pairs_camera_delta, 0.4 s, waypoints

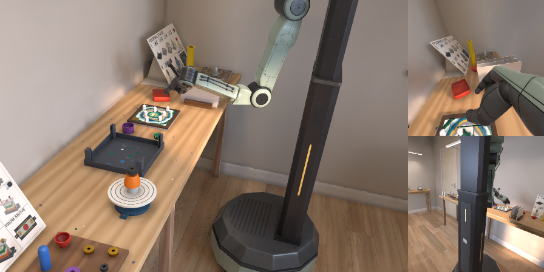R -161 -221 1891, -65 40 65, 53 -38 76, 29, tips 19 23 149, 20 90 150, 8 52 89, -13 48 79. Base. Camera 1678, 8 -87 -49

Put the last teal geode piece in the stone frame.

position x=+13 y=-9 z=+3 rotation rx=+0.8 ry=-2.0 rz=-0.6 grip=-1 thumb thumb_x=+0 thumb_y=+0 thumb_z=+0 index index_x=+0 index_y=+0 index_z=+0 middle middle_x=+0 middle_y=+0 middle_z=+0 ring ring_x=+0 ring_y=+0 ring_z=+0 | base forward=+0 left=+0 turn_left=-0.1
